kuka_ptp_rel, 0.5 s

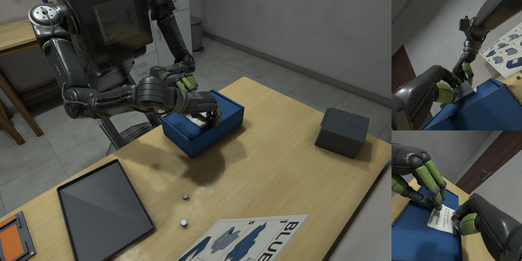R joints 57 13 -31 67 75 -78 -48, 593 -26 868, 9 26 -96, 23 94 27, 0, tips 14 46 121, 21 53 125, 3 51 125, -13 51 122, -27 53 109. L joints 21 9 -56 110 117 59 -112, 516 -18 887, 88 -5 -47, -47 3 -88, 1, tips 14 -40 125, 25 -57 126, 6 -54 126, -11 -43 56, -22 -42 51. Torso joints 322. Base. Camera 965 -392 1327, -55 47 -70, 68 73 -5

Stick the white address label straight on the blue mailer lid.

R: PTP_REL {A1 -0.10, A2 -0.02, A3 -0.04, A4 0.21, A5 -0.07, A6 0.03, A7 0.17}
R: SET_thumb({thumb_x 1.2, thumb_y 2.0, thumb_z 0.3})
L: GRIP(0.0)
L: SET_thumb({thumb_x -0.2, thumb_y 2.5, thumb_z 0.7})
L: SET_index({index_x -0.2, index_y -2.0, index_z 0.8})
L: SET_middle({middle_x 0.9, middle_y -2.4, middle_z 1.5})
